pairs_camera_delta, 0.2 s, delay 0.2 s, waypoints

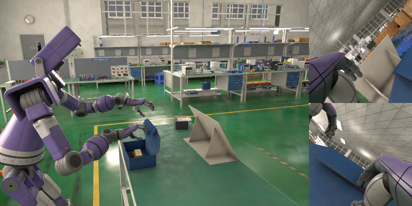R -73 195 1368, 73 50 47, 54 -84 6, 33, tips 15 25 124, 22 72 126, 4 74 124, -13 71 122. L -47 64 1570, 64 72 28, -76 54 35, 69, tips 15 -5 125, 21 -89 125, 3 -89 125, -13 -90 122. Base. Camera 691, -2 -97 -24

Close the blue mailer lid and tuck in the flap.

R: position x=-21 y=-49 z=-19 rotation rx=-3.9 ry=-1.7 rz=+9.1 grip=-3 thumb thumb_x=+0 thumb_y=+0 thumb_z=+0 index index_x=+0 index_y=-2 index_z=+0 middle middle_x=+0 middle_y=-5 middle_z=+1 ring ring_x=+0 ring_y=+0 ring_z=+0 | L: position x=+0 y=+0 z=+0 rotation rx=+0.0 ry=+0.0 rz=+0.3 thumb thumb_x=+0 thumb_y=+0 thumb_z=+0 index index_x=+0 index_y=+0 index_z=+0 middle middle_x=+0 middle_y=+0 middle_z=+0 ring ring_x=+0 ring_y=+0 ring_z=+0 | base forward=+1 left=+0 turn_left=+0.0
